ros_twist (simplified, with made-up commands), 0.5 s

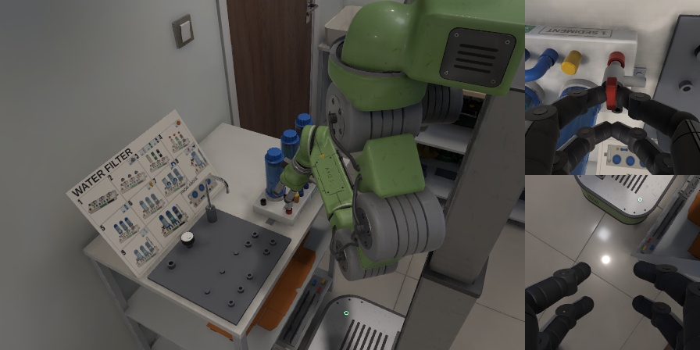R 187 -425 -4, -15 21 -97, 83 56 0, 38, tips 18 -27 147, 18 27 146, -18 27 147, -18 -27 147. L 347 -11 110, 40 -8 -91, 1 100 -9, 4, tips 18 9 146, 18 -12 147, -18 -6 145, -18 5 145. Base. Camera -51 715 912, 41 -63 -66, -86 -50 -5

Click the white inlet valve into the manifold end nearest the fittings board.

right_twist: {linear: {x: 0.000, y: 0.000, z: 0.000}, angular: {x: 0.00, y: 0.00, z: 0.00}}
right_gripper: {position: 0.038}
right_thumb: {thumb_x: 0.000, thumb_y: 0.000, thumb_z: 0.000}
right_index: {index_x: 0.000, index_y: 0.000, index_z: 0.000}
right_middle: {middle_x: 0.000, middle_y: 0.000, middle_z: 0.000}
right_ring: {ring_x: 0.000, ring_y: 0.000, ring_z: 0.000}
left_twist: {linear: {x: 0.000, y: 0.001, z: -0.025}, angular: {x: 0.00, y: 0.00, z: 0.00}}
left_gripper: {position: 0.000}
left_thumb: {thumb_x: 0.000, thumb_y: 0.000, thumb_z: 0.000}
left_index: {index_x: 0.000, index_y: 0.000, index_z: 0.000}
left_middle: {middle_x: 0.000, middle_y: 0.000, middle_z: 0.000}
left_ring: {ring_x: 0.000, ring_y: 0.000, ring_z: 0.000}
cmd_vel: {linear: {x: 0.000, y: 0.000}, angular: {z: 0.000}}
